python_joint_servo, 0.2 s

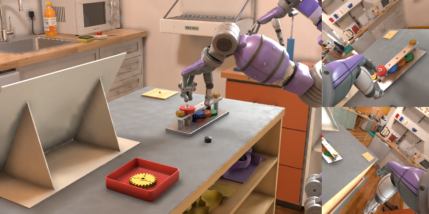R joints 155 17 -80 126 -87 99 -70, 353 38 215, 0 0 -100, 100 0 0, 96, tips 15 -12 123, 21 106 124, 4 106 125, -13 107 122. L joints 71 71 -5 76 86 -89 -33, 500 513 115, 1 0 -100, -90 43 -1, 55, tips 15 -12 125, 24 -82 126, 6 -82 125, -10 -40 66. Torso joints 354. Base. Camera 208 1703 489, 31 -90 -31, -95 -32 -1
right.servo_j([2.713, 0.289, -1.392, 2.200, -1.518, 1.734, -1.230])
right.gripper.move(0.096)
right.move_thumb(0.015, -0.012, 0.123)
right.move_index(0.021, 0.106, 0.124)
right.move_middle(0.004, 0.106, 0.125)
right.move_ring(-0.013, 0.107, 0.122)
left.servo_j([1.247, 1.244, -0.087, 1.331, 1.509, -1.554, -0.580])
left.gripper.move(0.055)
left.move_thumb(0.015, -0.012, 0.125)
left.move_index(0.024, -0.082, 0.126)
left.move_middle(0.006, -0.082, 0.125)
left.move_ring(-0.010, -0.040, 0.066)
torso.move(0.354)
base.move(0.000, 0.000, 0.000)

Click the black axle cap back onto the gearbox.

left.servo_j([1.143, 1.290, -0.012, 1.217, 1.630, -1.613, -0.848])
left.move_index(0.024, -0.081, 0.126)
